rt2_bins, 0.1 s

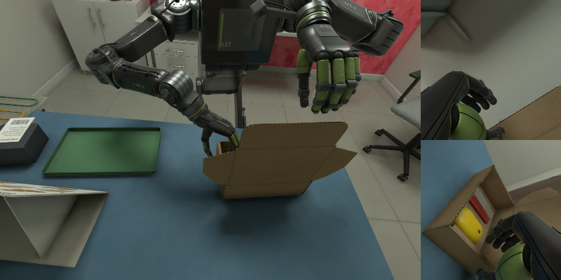R 511 -118 904, 40 3 -91, 1 100 4, 40, tips 15 19 124, 21 73 125, 4 74 126, -13 74 122, -28 76 109. L 592 23 1141, 47 0 -88, -88 2 -47, 35, tips 14 -21 124, 21 -72 126, 4 -72 126, -13 -73 122, -27 -74 109. Base. Camera 883 -204 1367, -68 10 -73, 10 99 4

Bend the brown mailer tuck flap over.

0 128 129 128 128 128 128 155 128 129 128 128 127 128 128 127 128 128 128 128 128 128 128 128 129 128 128 128 128 160 128 128 128 128 128 128 128 128 128 128 128 128 128 128 128 128 128 128
